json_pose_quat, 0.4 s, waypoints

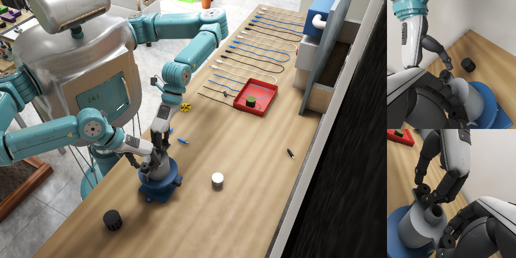R 504 -91 175, 0 -1 -100, 71 71 -1, 25, tips 15 27 124, 21 65 125, 4 68 125. L 475 11 177, 0 0 -100, -39 92 0, 24, tips 15 -27 124, 21 -66 126, 4 -66 126. Camera 1016 -354 920, -50 46 -73, 70 71 -3
{"right": {"position": [0.504, -0.091, 0.175], "rotation": [0.002, 0.382, 0.924, -0.005], "gripper": 0.025, "thumb": [0.015, 0.027, 0.124], "index": [0.021, 0.065, 0.125], "middle": [0.004, 0.068, 0.125]}, "left": {"position": [0.475, 0.011, 0.177], "rotation": [0.000, -0.197, 0.980, 0.002], "gripper": 0.024, "thumb": [0.015, -0.027, 0.124], "index": [0.021, -0.066, 0.126], "middle": [0.004, -0.066, 0.126]}}

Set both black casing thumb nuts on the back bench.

{"right": {"position": [0.506, -0.090, 0.176], "rotation": [0.001, 0.641, 0.767, -0.001], "gripper": 0.019, "thumb": [0.015, 0.032, 0.124], "index": [0.021, 0.064, 0.125], "middle": [0.004, 0.067, 0.125]}, "left": {"position": [0.476, 0.012, 0.176], "rotation": [0.000, 0.101, 0.995, 0.001], "gripper": 0.006, "thumb": [0.015, -0.030, 0.124], "index": [0.021, -0.059, 0.126], "middle": [0.004, -0.062, 0.125]}}
